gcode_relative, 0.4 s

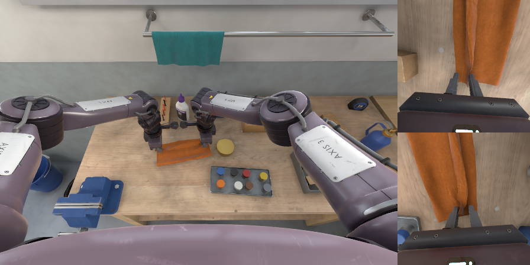R 554 -25 18, 0 0 -100, 99 12 0, 24. L 531 181 15, -1 0 -100, -99 -13 1, 24. Base. Head 0 56. Camera 129 1 738, 55 0 -83, 0 -100 0

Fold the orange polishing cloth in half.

T1 G91 G1 X8.0 Y1.1 Z-1.6
T2 G91 G1 X9.9 Y0.9 Z-0.2
